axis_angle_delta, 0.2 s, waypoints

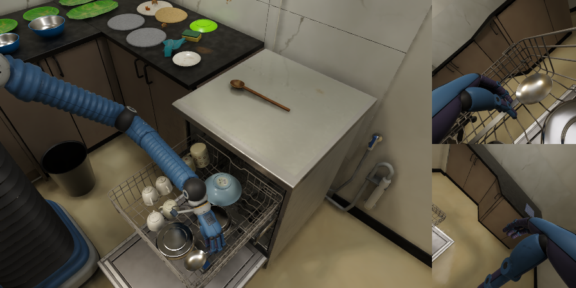R 632 40 925, 0 0 -100, 100 0 0, 116, tips 15 -27 139, 23 111 142, 6 111 142, -11 112 137. L 767 509 359, 19 -16 -97, -97 12 -21, 12, tips 15 -28 144, 23 -55 142, 6 -54 142, -10 -53 138. Camera 1114 179 1439, -47 49 -73, 72 70 1

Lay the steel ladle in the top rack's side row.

right position: 0.0 0.0 0.0
left position: 0.0 0.0 -1.5; rotation: 0.28 -0.64 0.72 0.2; gripper: 0.0; thumb: 0.2 -2.5 -0.2; index: -0.2 1.2 -0.5; middle: 0.0 0.9 -0.5; ring: 0.0 0.4 -0.2
